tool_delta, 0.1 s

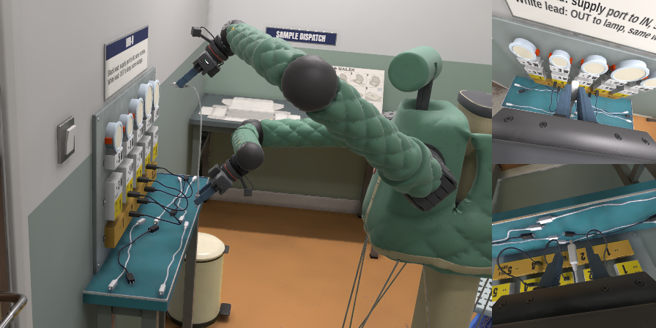R -88 706 1677, -70 71 0, 0 0 -100, 42. L -159 349 1680, -71 71 4, 6 0 100, 12. Base. Camera 1591, 3 33 94, 100 -8 0

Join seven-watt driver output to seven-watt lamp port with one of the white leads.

R500500500 L500500500500500500488 B500500500
